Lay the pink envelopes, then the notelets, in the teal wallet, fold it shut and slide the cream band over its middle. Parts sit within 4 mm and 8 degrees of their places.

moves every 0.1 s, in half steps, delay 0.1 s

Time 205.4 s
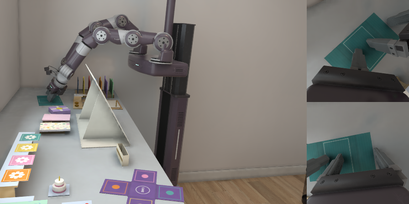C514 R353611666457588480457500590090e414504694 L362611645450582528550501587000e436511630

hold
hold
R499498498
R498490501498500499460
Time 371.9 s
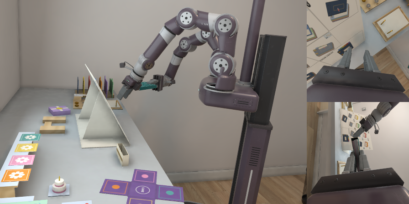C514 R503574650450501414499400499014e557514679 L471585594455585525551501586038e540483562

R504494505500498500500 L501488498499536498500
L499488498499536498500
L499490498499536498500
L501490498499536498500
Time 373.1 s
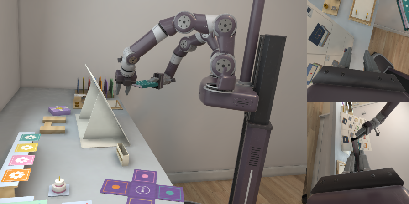C514 R504573652452500412500400500014e557514681 L471579593483587547594500534038e535487555

hold
hold
hold
B498504500
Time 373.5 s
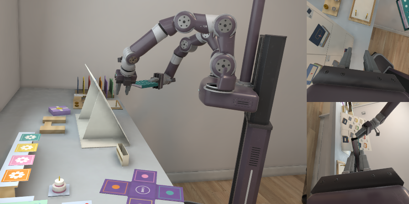C514 R504573652452500412500400500014e558514680 L471579593483587547594500534038e535487555

B494510500
R503496495 B489517499
B484523499
B480530498
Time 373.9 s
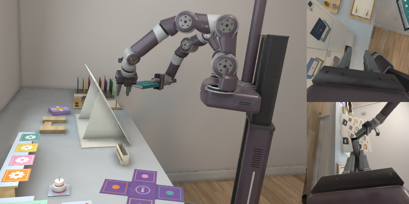C514 R506573647452500412500400500014e560514676 L472579588483587547594500534038e536487551

L503498497 B476536498
B472541498
B469545498
B467550498
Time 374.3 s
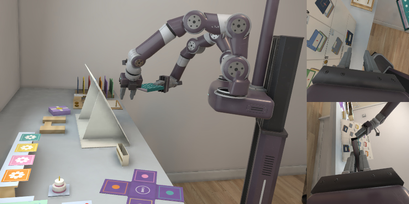C514 R513573629452500412500400500014e566514659 L479579570483587547594500533038e542487534

B465554498
B463556497
B461558497
B461559497
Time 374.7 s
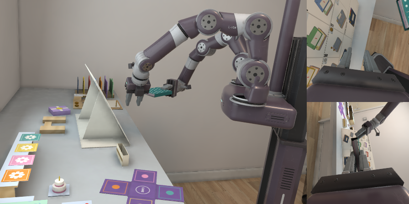C514 R522573606451500413500400500014e576514633 L487579548484587547595500533038e551487508

B461559497
B461558498
B462556498
B464554497
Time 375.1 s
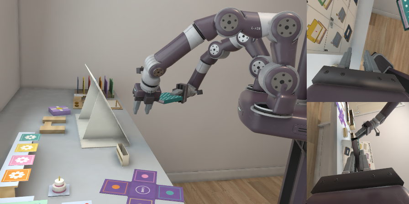C514 R534573574450500413500400500014e587514605 L499579516484587547595500532038e561487480

B466551497
B469547498
B472542498
B475537498
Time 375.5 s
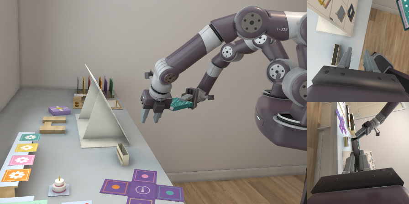C514 R542573550450500414500400500014e596514580 L507579492484586548595500531038e569487455

B478532499
B483526499
B488519499
B492512499
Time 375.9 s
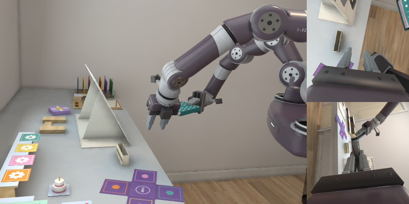C514 R548573535449501414500400500014e602514563 L512579478485586548595500531038e574487439

hold
hold
hold
hold
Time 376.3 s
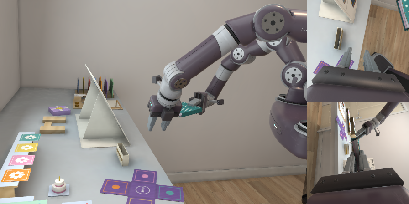C514 R548573534449500414500400500014e603514560 L513579476485587548595500530038e575487436

hold
hold
hold
hold
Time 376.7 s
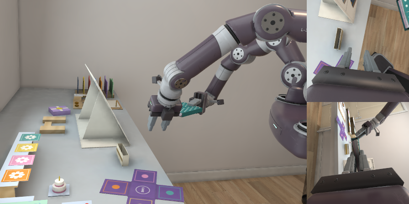C514 R548573534449500414500400500014e603514560 L513579476485587548595500530038e575487436

L498500499
L490504495
L471514487
L451522483
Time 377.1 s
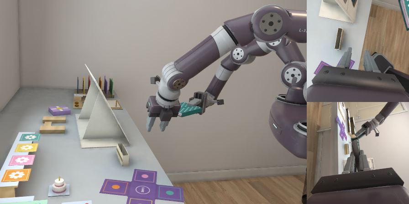C514 R548573534449500414500400500014e603514560 L512580476485587548595500530038e574488436

L435530477
L428534475
L433532476
L444526479
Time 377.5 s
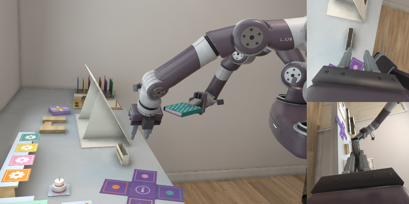C514 R548573534449500414500400500014e603514560 L497587472486587548595499530038e563497434

L465516485
L483506492
L495500497
hold
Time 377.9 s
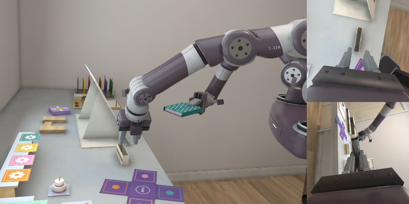C514 R548573534449500414500400500014e603514560 L490590469485587548595500530038e557504433

hold
hold
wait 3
L502502499
L500510500
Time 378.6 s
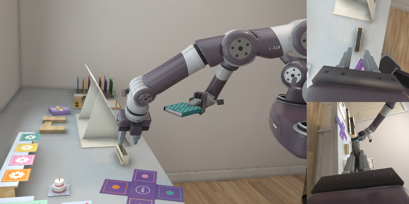C514 R548573534449500414500400500014e603514560 L490590469485587548595500530038e557504433

L501528502
L501542502
L501548502
L500544500
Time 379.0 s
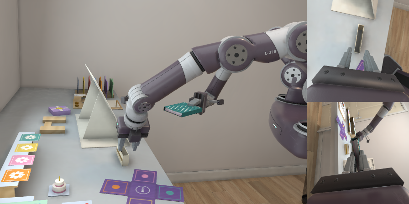C514 R548573534449500414500400500014e603514560 L489598470485587548595500530038e555508434

L502538499
L502530499
L504526499
L501520498500500500489
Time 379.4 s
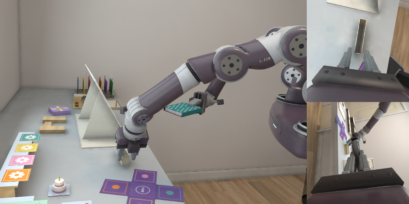C514 R548573534449500414500400500014e603514560 L489606470485587548595500530038e554514434

L501514498
L502506499
hold
L502498499
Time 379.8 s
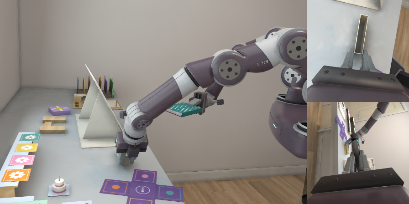C514 R548573534449500414500400500014e603514560 L489609470485587548595500530027e553517434

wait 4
L502498499500500500496
hold
L502498499500500500496
hold
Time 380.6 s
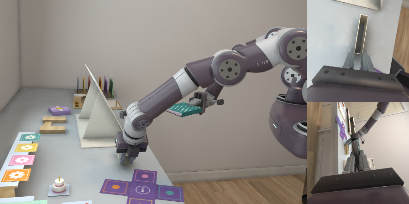C514 R548573534449500414500400500014e603514560 L489609470485587548595500530023e553517434

hold
L501498498
L501498498501500502496
hold
hold
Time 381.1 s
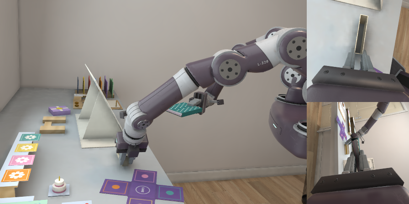C514 R548573534449500414500400500014e603514560 L489609470485586548595500530021e553517434

L502494499
L502488499
L504478501501498498500
L509468502502498493500
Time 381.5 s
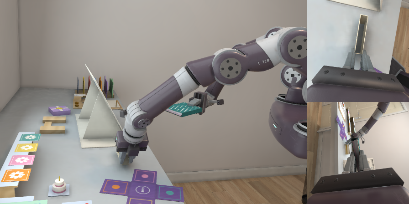C514 R548573534449500414500400500014e603514560 L489607470485586548595500531021e553516434

L516464506507498488500
L524468510513496480500
L529472513518494474500
L533478513518492470500
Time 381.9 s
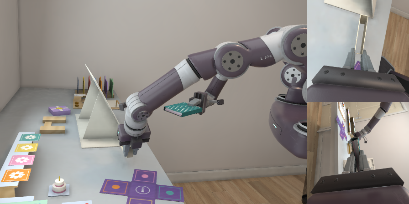C514 R548573534449500414500400500014e603514560 L493601472493584553593487533021e553512433

L533478513518492470500
L531478514518492470500
L534480515520494469500
L534478515520494469500
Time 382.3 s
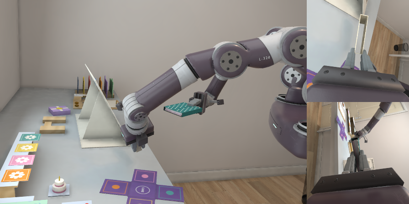C514 R548573534449500414500400500014e603514560 L499596475508576564585462536021e552512432

L534478515520492469500
L531476514518492470500
L531476514518492470500
L533476513520492469500
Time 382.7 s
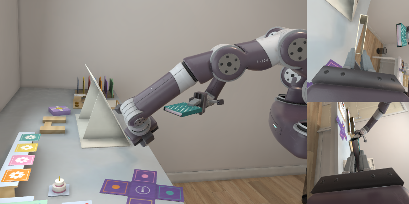C514 R548573534449500414500400500014e603514560 L506591478520563575572439533021e550514430

L531476514520492469500
L529476515518494470500
L531476514518494470500
L531476514520492469500
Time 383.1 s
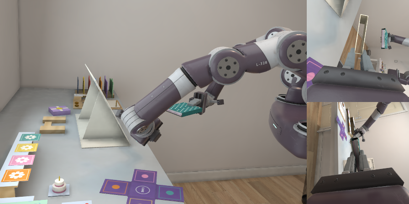C514 R548573534449500414500400500014e603514560 L512587482528547584553420527021e549516429

L529474515520492469500
L529474513518492470500
L529476513518492470500
L529476513521492471500
